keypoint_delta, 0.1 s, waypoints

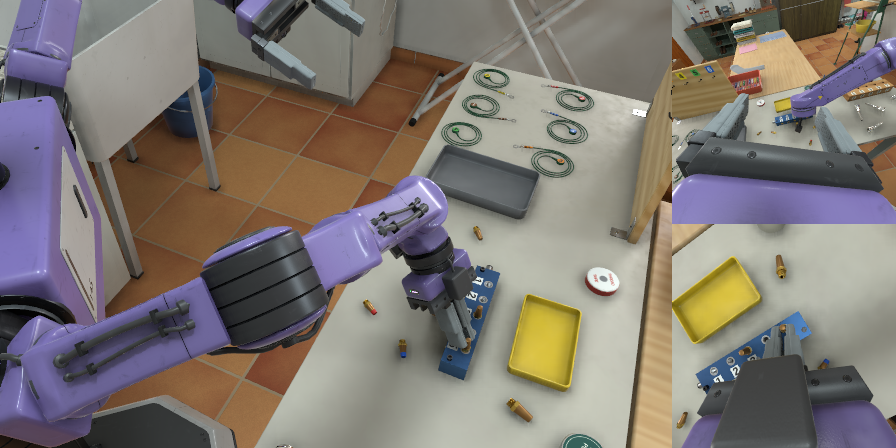R 191 733 483, 39 83 -40, -73 0 -69, 8. L -1 394 695, 80 32 -51, -60 32 -73, 94. Camera 786, 1 72 69, 100 -1 0

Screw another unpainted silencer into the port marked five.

R499499498498499499505499504 L499500500500500499500500499
